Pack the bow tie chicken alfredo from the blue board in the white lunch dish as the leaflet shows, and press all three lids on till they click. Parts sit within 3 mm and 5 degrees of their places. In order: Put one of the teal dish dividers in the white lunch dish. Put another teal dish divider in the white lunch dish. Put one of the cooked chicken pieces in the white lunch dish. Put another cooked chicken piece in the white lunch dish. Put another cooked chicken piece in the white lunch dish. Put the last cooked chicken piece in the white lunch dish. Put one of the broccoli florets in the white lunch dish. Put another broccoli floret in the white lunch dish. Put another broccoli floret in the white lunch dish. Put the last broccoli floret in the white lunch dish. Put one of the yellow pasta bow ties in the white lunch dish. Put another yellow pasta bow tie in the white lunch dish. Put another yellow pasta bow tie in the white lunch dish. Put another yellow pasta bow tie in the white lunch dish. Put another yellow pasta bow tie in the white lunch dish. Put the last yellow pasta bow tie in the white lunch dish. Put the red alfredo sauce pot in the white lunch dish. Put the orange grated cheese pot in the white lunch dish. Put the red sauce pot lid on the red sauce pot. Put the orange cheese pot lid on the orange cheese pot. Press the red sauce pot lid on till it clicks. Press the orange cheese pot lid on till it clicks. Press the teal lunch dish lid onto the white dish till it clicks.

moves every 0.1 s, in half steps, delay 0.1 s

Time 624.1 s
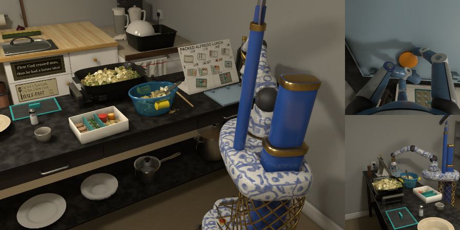C530 R631711715516599499401516507047t500529602i529516647m472515647e615623639

Ri492499498m504499500
Rm504501499
Ri492500498m504503499
Ri492500498m504504499
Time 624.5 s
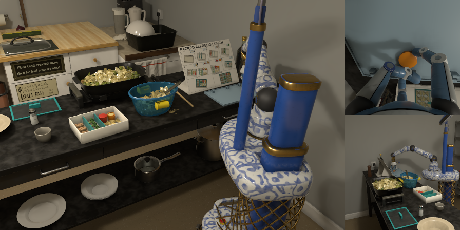C530 R632711715516599499401516507046t500529602i528516647m471515647e615623639

hold
hold
R498470498
R491438497500498500500
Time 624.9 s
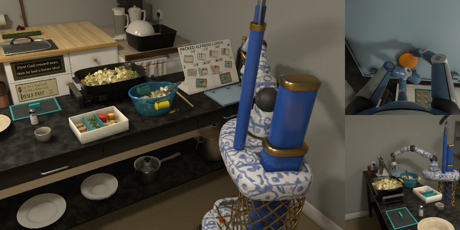C530 R631709715516599499401516507048t500529602i527517646m470518647e614622639

R478420489500492500500
R465418483500484500500
R452422477498476500500
R445426472498472500500
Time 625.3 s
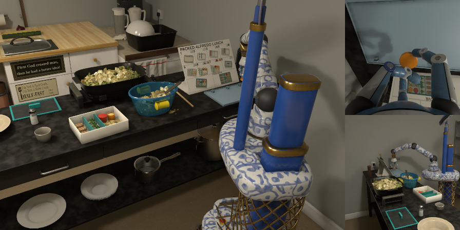C530 R625692712516599501401516496048t500529602i527517646m470519647e612612632

R441428470498470500500
R441430470500470500500
R441430470498470500500
R443430470498472500500
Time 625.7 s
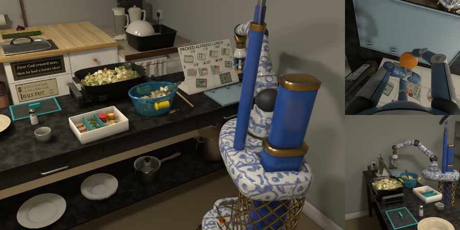C530 R612677706515599504405516474048t500529602i527517646m470519647e608601623

R443432472498474500500
R448436473498478500500
R457450480500484500500
R472466486500490500500
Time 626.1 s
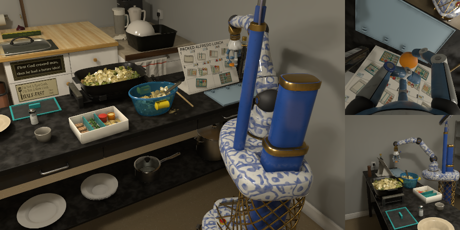C530 R601664700515599507410516459048t500529602i527517646m470519647e605595616

R485484492
R495494497498498500500
hold
hold
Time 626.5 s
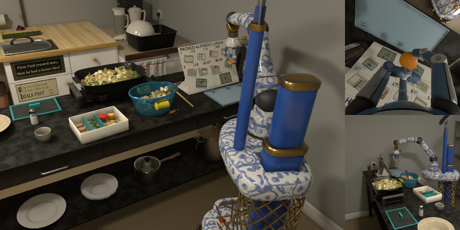C530 R599661699514599506411516457048t500529602i527517646m470519647e605595615

hold
B500501502
B499506508
B497512517
B496519526
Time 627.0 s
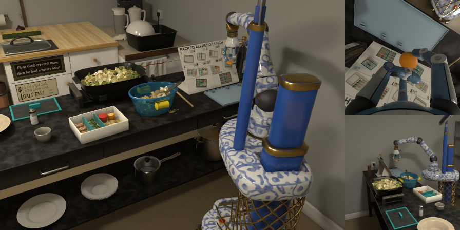C530 R596662699514599507412515455048t500529602i527517646m470519647e601595614

B495525535
B493531543
B491536551
R498498498 B490540557
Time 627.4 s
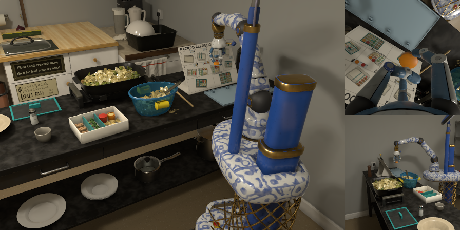C530 R563662690513599508418516444048t500529602i527517646m470519647e581595607

B490544563
B489546566
B488548568
B487549570
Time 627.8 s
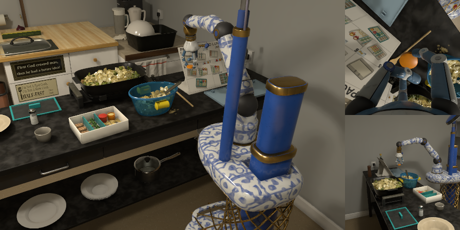C530 R524662673512599510429516432048t500529602i527517646m470519647e552595592

B487550570
B488549570
B488547568
B489544563
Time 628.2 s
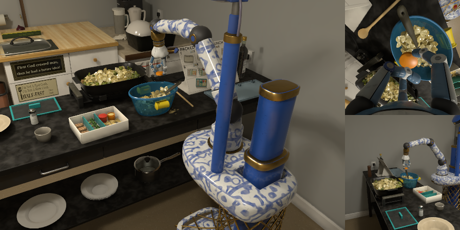C530 R481662643509599513444516418048t500529602i527517646m470519647e525595570

B490542558
B492537553
B493532546
B494527538
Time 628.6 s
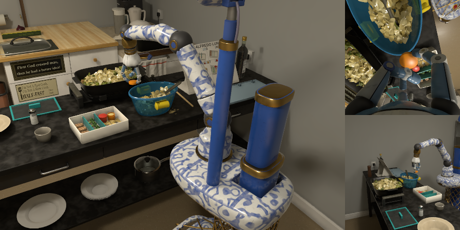C530 R451662613507599514459516410048t500529602i527517646m470519647e507595550

B495521529
B497515520
B498508511
hold
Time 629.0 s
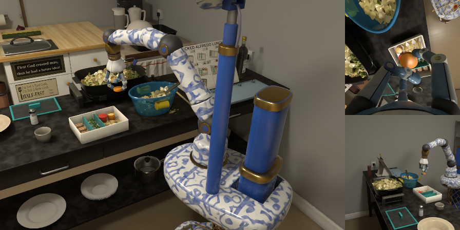C530 R439661597506599515466516407048t500529602i527517646m470519647e501595541

hold
hold
hold
hold
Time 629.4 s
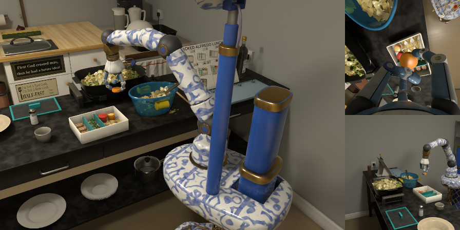C530 R438662597506599515466516407048t500529602i527517646m470519647e501595540

hold
R490532515
R476566530500498500500
R468590541500496500500
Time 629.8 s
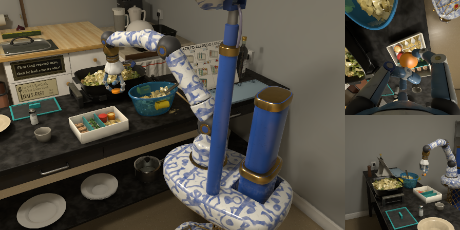C530 R436668600506599514466516407048t500529602i527517646m470519647e498598543

R467596543502494501500
R466596544
R467592543502496501500
R474574536
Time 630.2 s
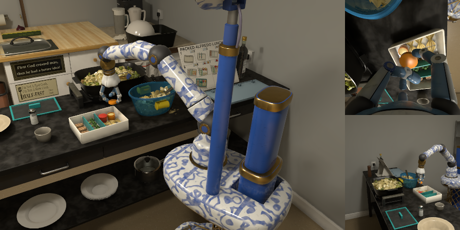C530 R429688609506599515469516406048t500529602i527517646m470519647e489612552

R483552524
R491528513502498501500
hold
hold
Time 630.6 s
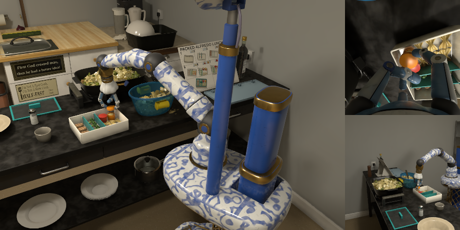C530 R427695612506599515471516406048t500529602i527517646m470519647e487617554

R500498500502500501500
hold
hold
hold
hold
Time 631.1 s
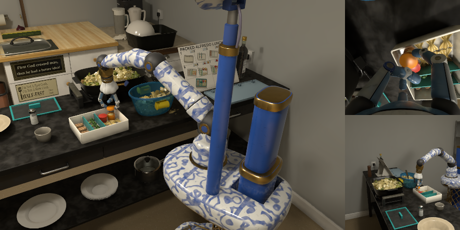C530 R427695612505599516471517406048t500529602i527517646m470519647e487617554

R498500499
hold
R500498497
hold
hold
